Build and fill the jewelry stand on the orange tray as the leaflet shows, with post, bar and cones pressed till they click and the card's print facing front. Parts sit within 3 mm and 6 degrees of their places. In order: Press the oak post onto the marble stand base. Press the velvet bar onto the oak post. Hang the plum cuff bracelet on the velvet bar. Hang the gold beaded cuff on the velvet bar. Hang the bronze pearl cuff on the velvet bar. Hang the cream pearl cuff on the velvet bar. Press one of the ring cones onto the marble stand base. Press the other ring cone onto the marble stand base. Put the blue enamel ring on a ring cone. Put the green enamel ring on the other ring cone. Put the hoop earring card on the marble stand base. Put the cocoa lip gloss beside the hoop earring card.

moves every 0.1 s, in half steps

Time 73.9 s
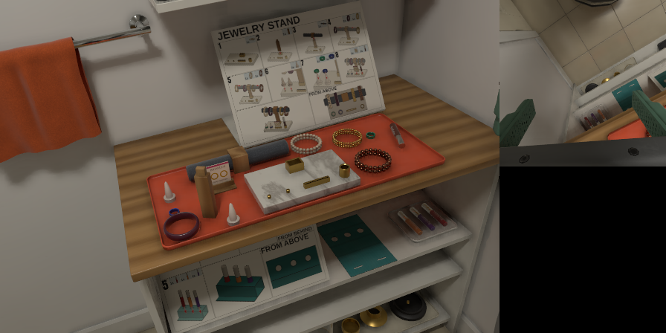C534 R598585383500600500401500517110e560470321

R499498497500500500460
R481498494502496501460
R452498487504492501460
R425496479506488502500
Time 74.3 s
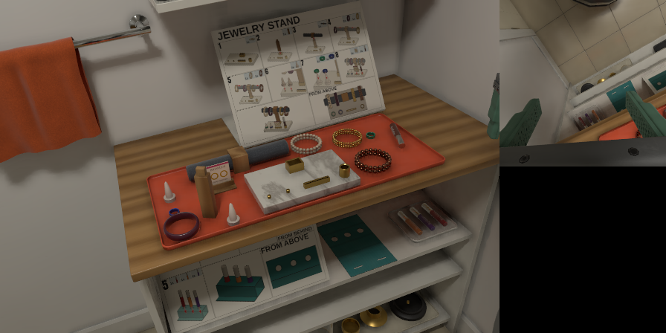C534 R591585382499600502401499513085e557469318

R405496475508484502467
R398496472508482502500
R396494472508480502500
R396494472508480502500
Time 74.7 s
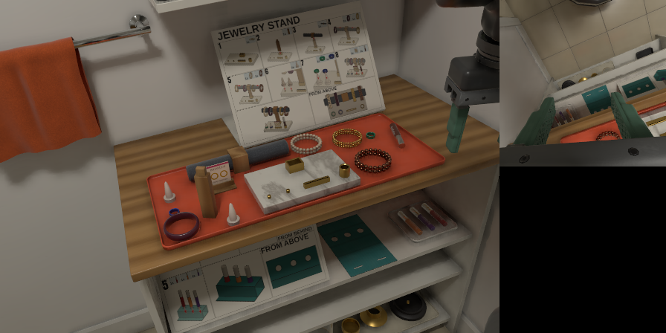C534 R568584376498600507400498498062e549465307

R396496472508482502500
R396496472508482502500
R396496472507482504500
R396496472507482504500
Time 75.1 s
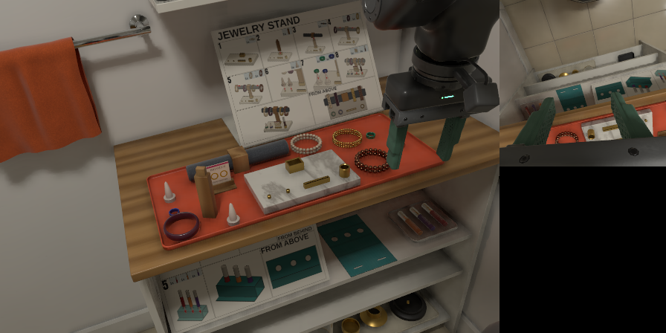C534 R545584370496599513401498484062e545463295

R395496473507480504500
R393496473509480505500
R393496473507482504500
R395494473507482504500
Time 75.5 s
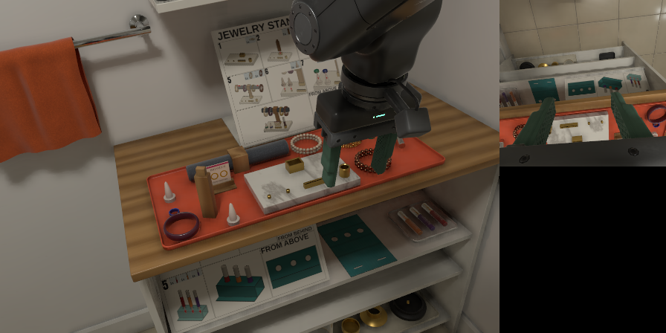C534 R521583364492598518405497470062e544463289

R395496473507480504500
R396496472507480504500
R395496473508482502500
R393496473507482504500
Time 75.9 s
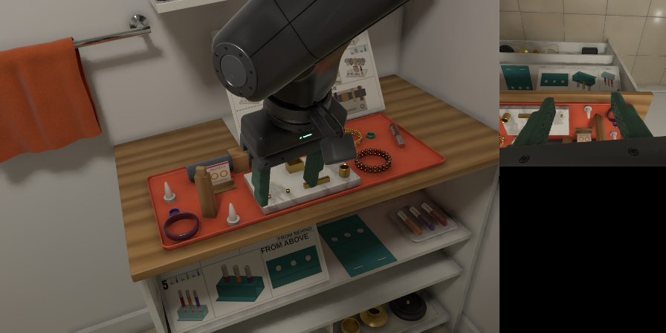C534 R501582359489597522409499458062e542463288

R393496473507480504500
R397496474507482504500
R401496475507482504500
R414496479505484504500
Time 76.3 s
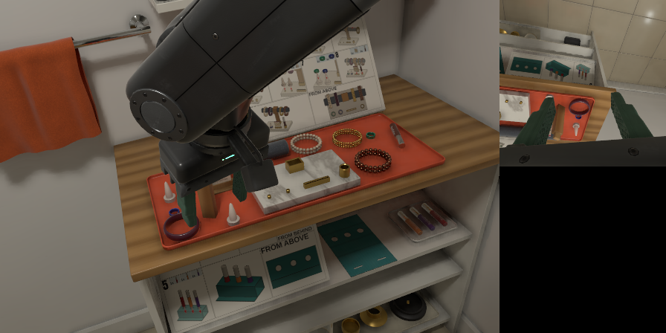C534 R476581353483595526417500444062e536463290

R430496482505488504500
R455498490503492503500
R482498497
hold
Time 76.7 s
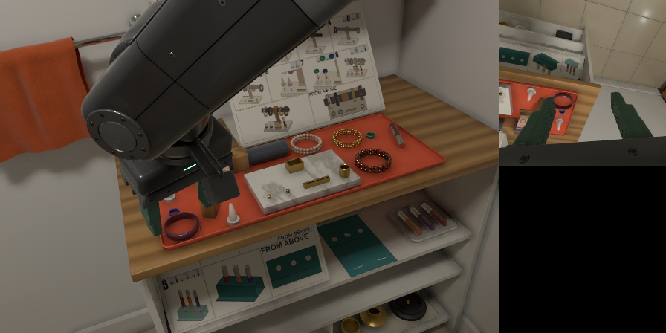C534 R468581351481594526420500440062e531464291

hold
R502500501500500500500
hold
B501499500
B506496500
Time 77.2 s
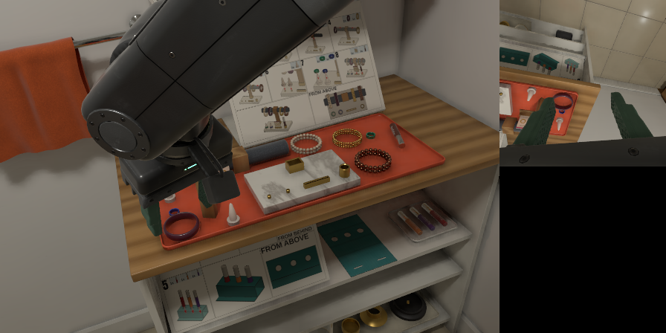C534 R468581351481595526420500440062e531464291

B516489500
B527482500
B536476500
B543471500
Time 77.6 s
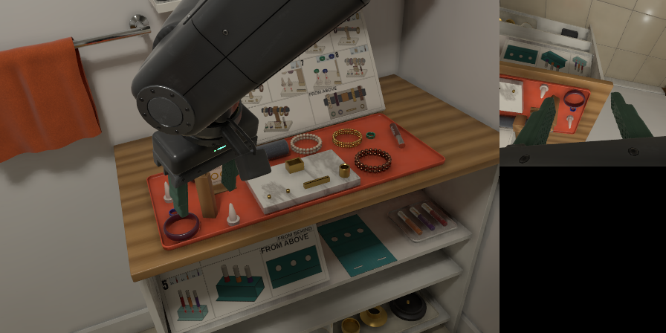C534 R477581360481594526420500440062e541464301

B547468500
B550466500
B551465501
B549467501
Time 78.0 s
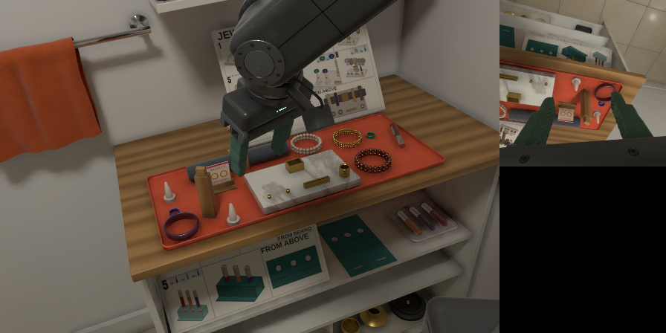C534 R495581380481594526420500440062e559464320

B545470500
B539474500
B531479500
B521486500
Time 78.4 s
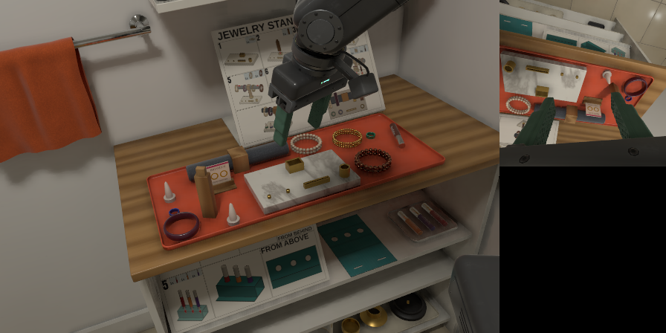C534 R510581395480595526420500440062e573464335

B510493500
hold
hold
hold
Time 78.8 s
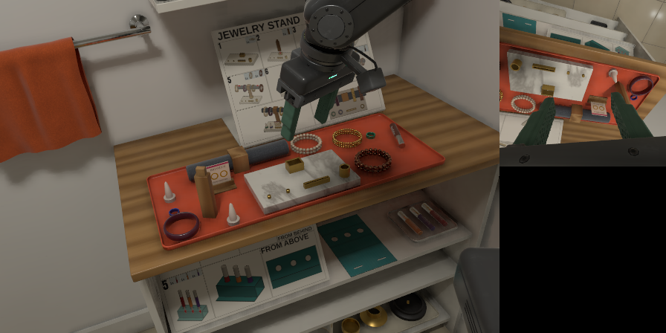C534 R512581397481594526420500440062e575464337

hold
hold
hold
hold
Re508508496
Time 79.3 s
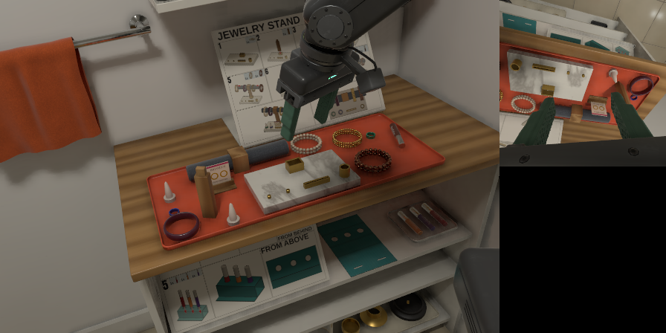C534 R512581397481594526420500440062e575464337

R502498501
Re515516492
Re518520491
Re518524491
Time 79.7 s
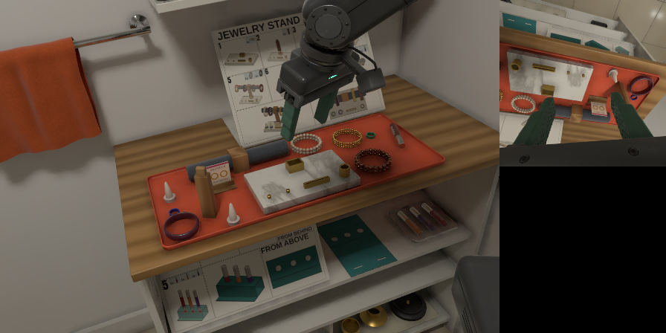C534 R512581397480594526420500440062e578468336

Re519524491
Re520528490
Re522532490
Re523534488
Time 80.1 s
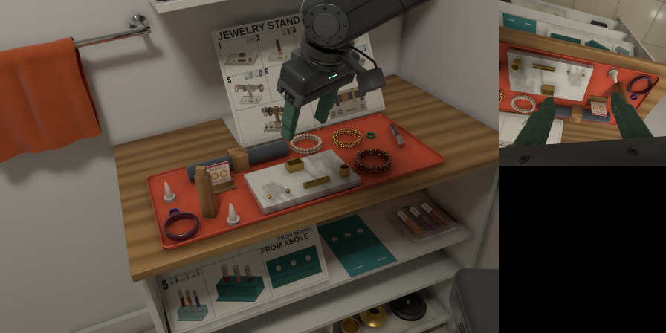C534 R512581397480594526420500440062e583474334

Re522536490
Re522538490
Re522540490
Re520540490
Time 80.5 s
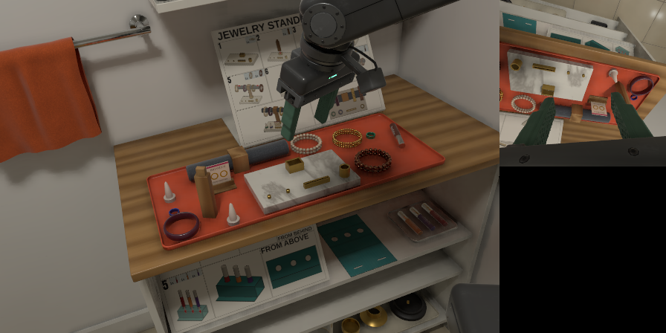C534 R512581397480594526420500440062e587482331

Re519540491
Re518540491
R500498500e515540492
Re515540492
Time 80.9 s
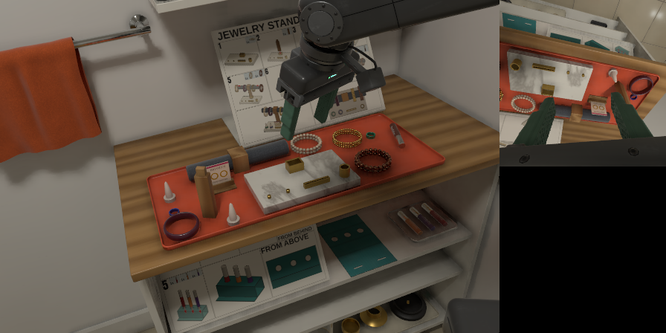C534 R512581397480594526420500440062e591491330

Re514540494
R502500501e513540493
Re512540495
Re510540495
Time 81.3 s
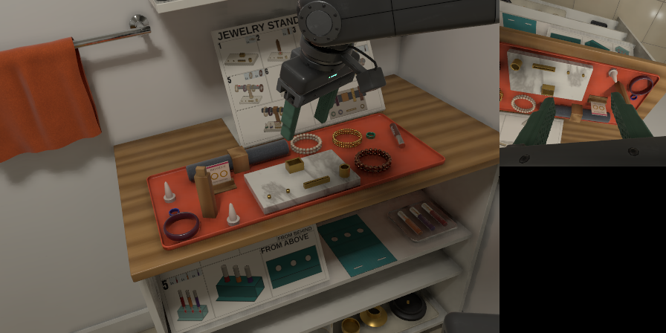C534 R512581397480594526420500440062e594500328

Re509540497
Re508540496
Re508540496
Re505534497
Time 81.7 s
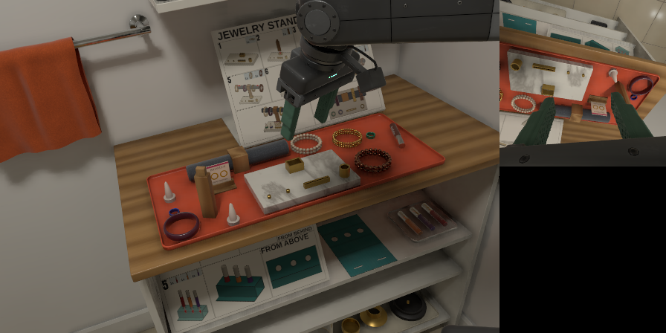C534 R512581397480594526420500440062e596509327

Re503526499
Re503520499
R502502501e503518499
Re503514499
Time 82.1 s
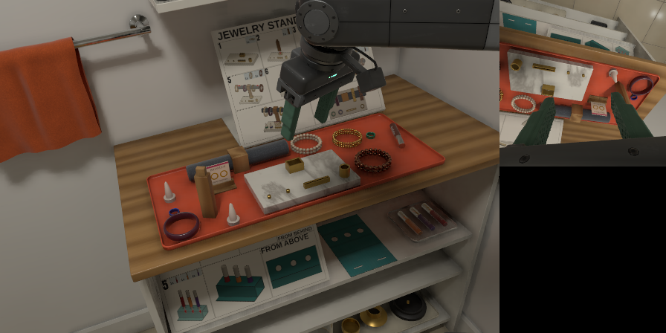C534 R512581397481594526420500440062e597515327

hold
hold
hold
hold
R474512511499488497490
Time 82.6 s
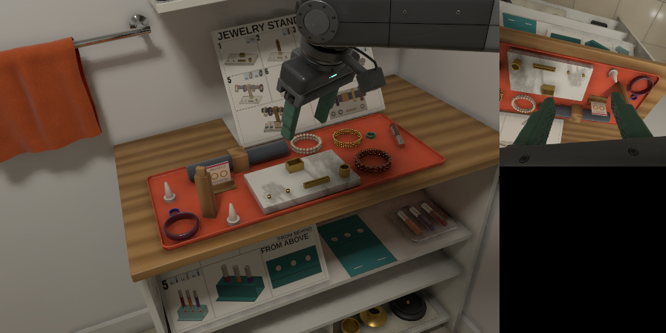C534 R511581397480595526421500439062e597515327

R442522524497474497500
R425528533497468495500
R423530532497464495500
R421530532497464495500
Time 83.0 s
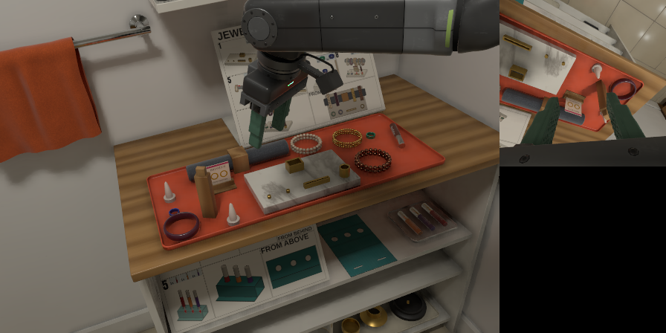C534 R495587404479596518439501421052e581516335

R422530534497464495500
R422530534495464496500
R423530532495464496500
R425530531497464495500
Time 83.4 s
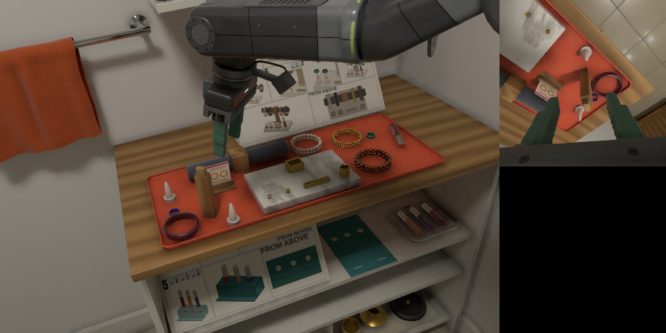C534 R477594412479597509463501407052e561521347

R430532528499466497500
R447538521498476499500
R469540513498484499500
R486524504
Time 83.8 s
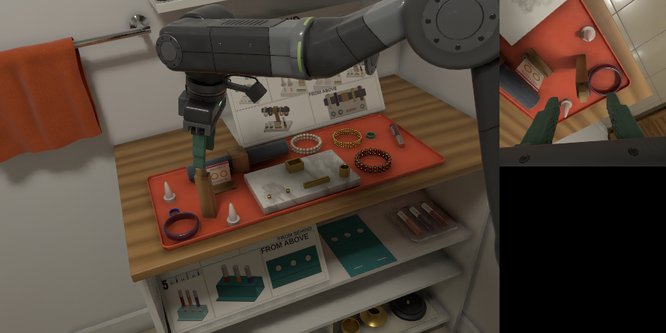C534 R467602416480598504479500402052e548527355

hold
hold
hold
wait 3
R503496499
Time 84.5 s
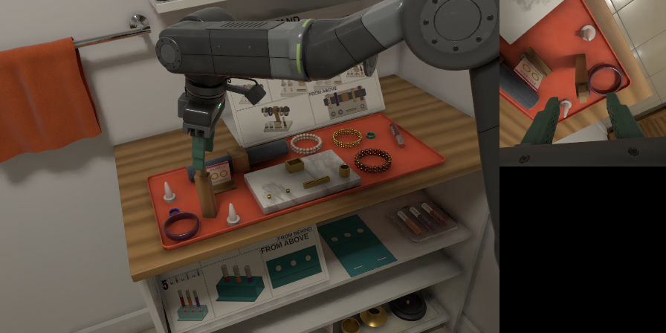C534 R466603416479598504479499402052e548527355

hold
hold
hold
R498518499
R496538501
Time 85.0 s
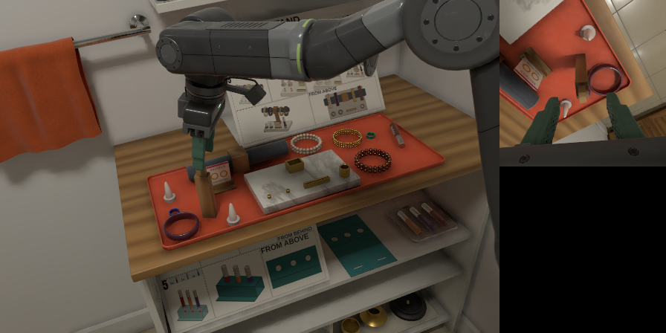C534 R466604416479598504479500402052e547528355

R494544500501502498500
R494544500
R493544502
R495540503
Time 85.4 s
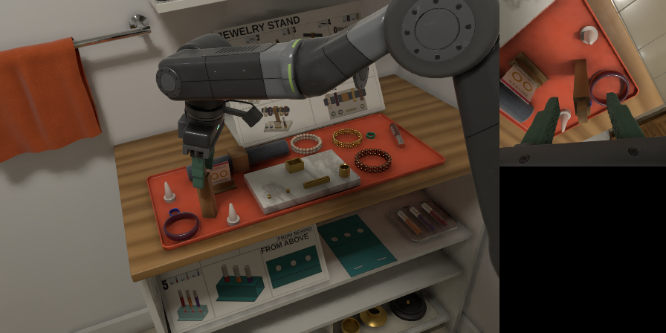C534 R464614417480598504479500402052e544530357

R496532501
R496522499
hold
hold
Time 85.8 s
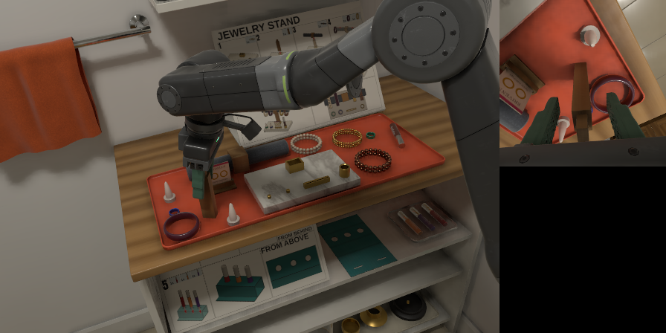C534 R463620417480598504479500402052e542531358

hold
R502500501502500501460
R502500501500500500460
R501498498500500500460
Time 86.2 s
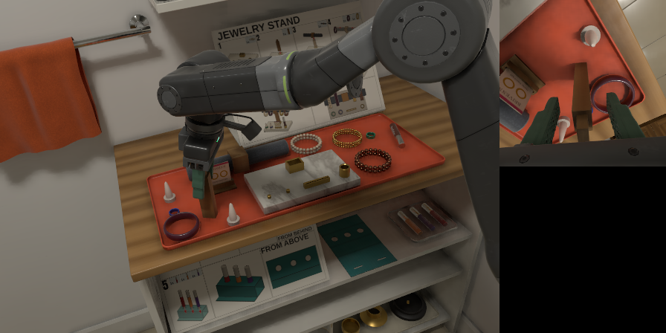C534 R463620417480598505479500402052e542531358

hold
R503498499
R502498501500500500478
hold
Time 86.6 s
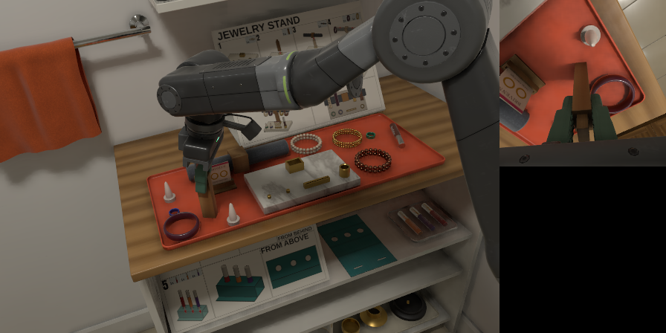C534 R463620417480598505479500402017e542531358

hold
R503500499
hold
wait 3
R511476504500496500500
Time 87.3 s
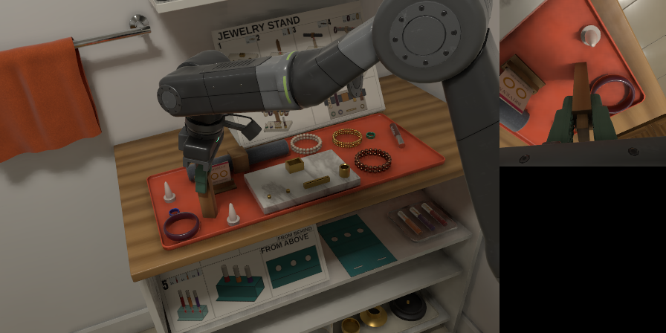C534 R463620417480598505479501402017e542531358

R526456512500492500500
R550454528499484502500
R571468541500478500500
R580476546500474500500
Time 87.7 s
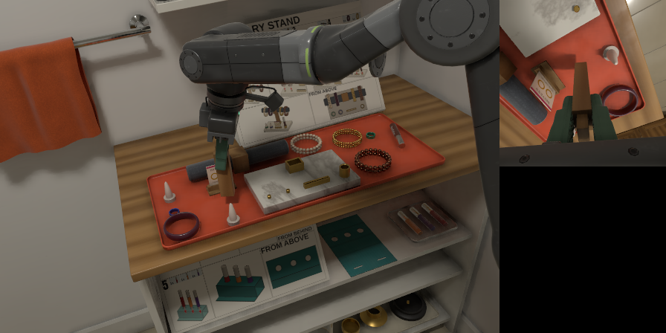C534 R476611424479598502493500400017e549528358

R582480547500474500500
R582482547500474500500
R582482545501474498500
R582482545501476498500
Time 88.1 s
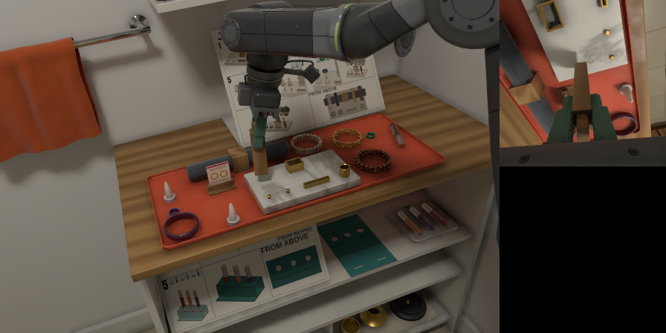C534 R494607434479598498513500401017e557526362

R580482544500476500500
R572486539500478500500
R561494534501482498500
R541506521501488498500
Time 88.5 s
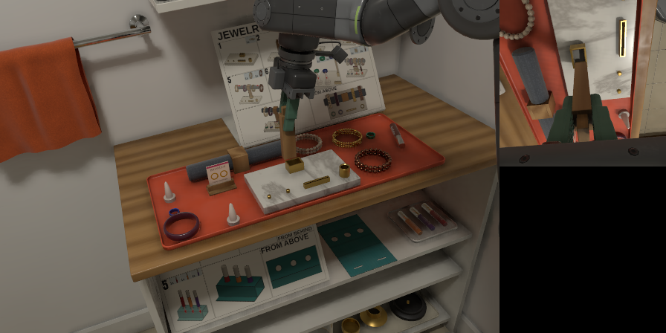C534 R508605443480598494528500404017e562525366

R522514511500494500500
R510512503
R504504499500498500500
R503500499
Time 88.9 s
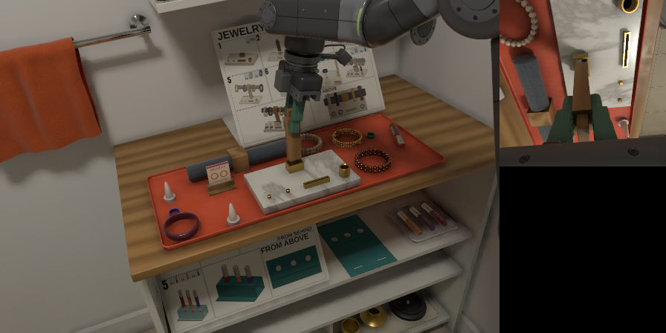C534 R510608443480598494530500405017e563526367

hold
hold
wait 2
R501504496
R501508496503500499500
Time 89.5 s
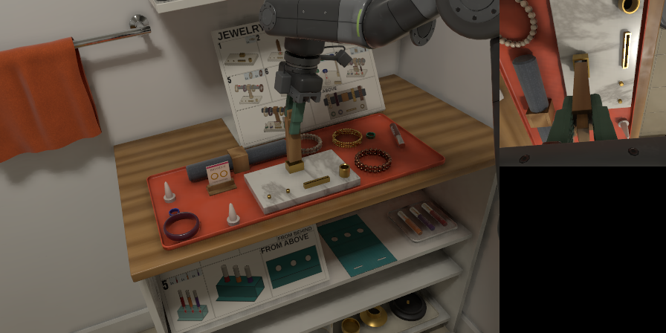C534 R510609443481598494530500405017e562526367

R501508498
R501506498
R503508499
R503508499
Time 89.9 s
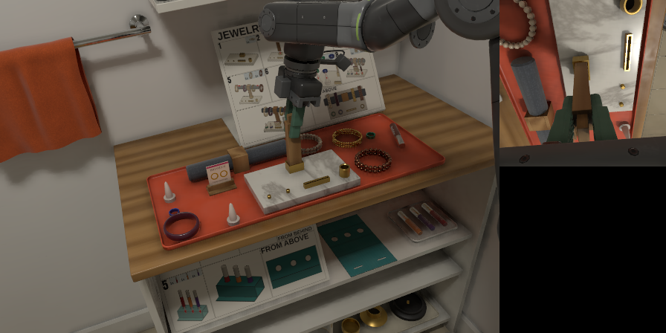C534 R510610443481598494530501405017e562526367

R503508499
R503508499
R503508499
R503508499
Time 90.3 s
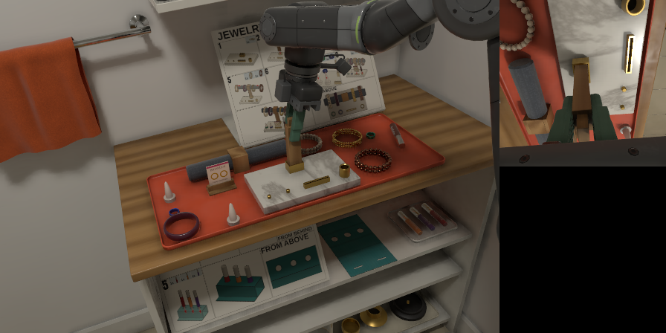C534 R510613443481598494530501405017e562526368

R503508499
R503506499
hold
hold
hold
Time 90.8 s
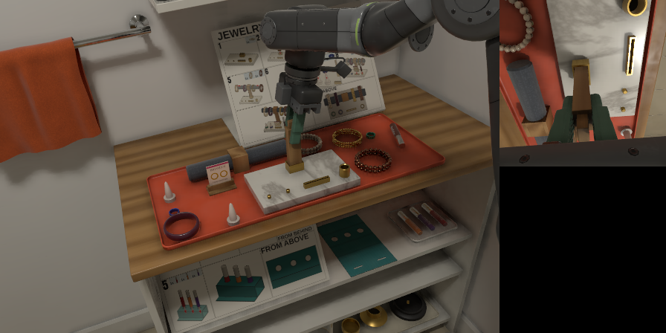C534 R510614443481598494530501405017e562527368

R503506499
R503512499
R502514501
R502518501
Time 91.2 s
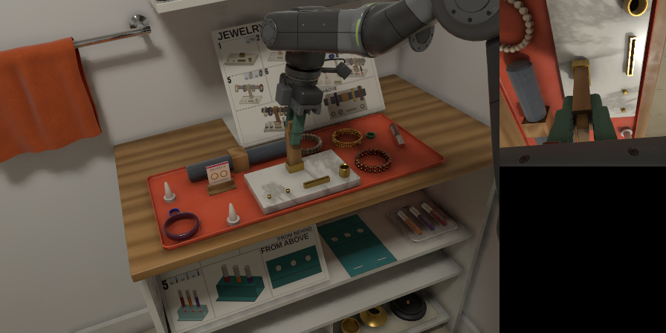C534 R510614443480598495530501405017e561527368

hold
R503516499
R503510499
R503504499
R503496499
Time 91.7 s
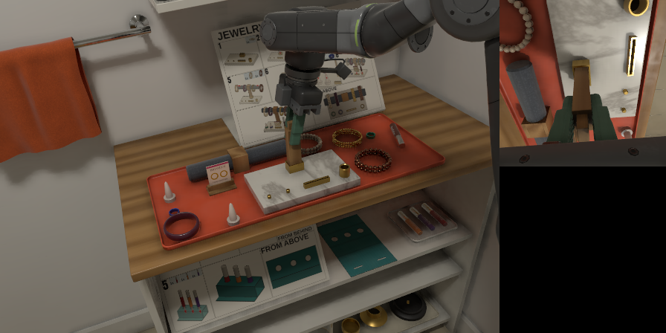C534 R510615443481598494530500405017e561527368

R503492499
hold
R503490499
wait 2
R503494499500500500525
R503496499
R503498499
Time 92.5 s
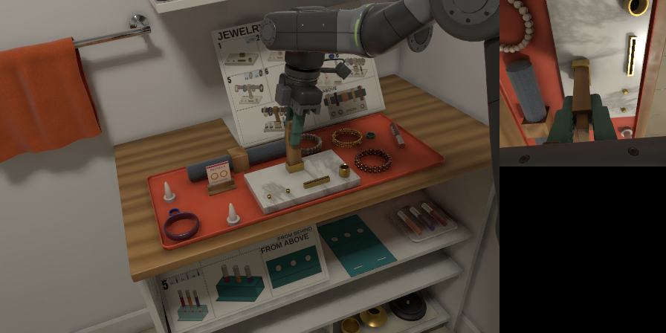C534 R510615443481598494530500405017e561527368

hold
hold
hold
hold
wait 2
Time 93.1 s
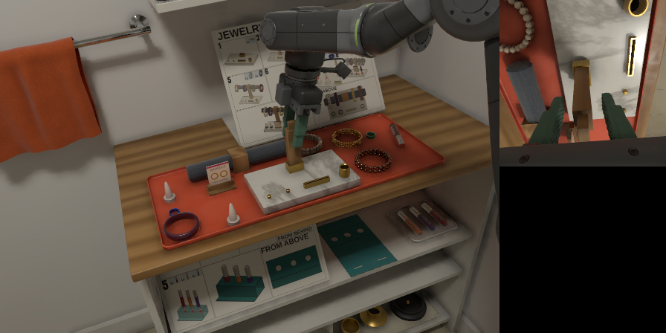C534 R510615443481598494530500405042e561527368

R508464500500502500520
R510428503
R492416512
R467428523
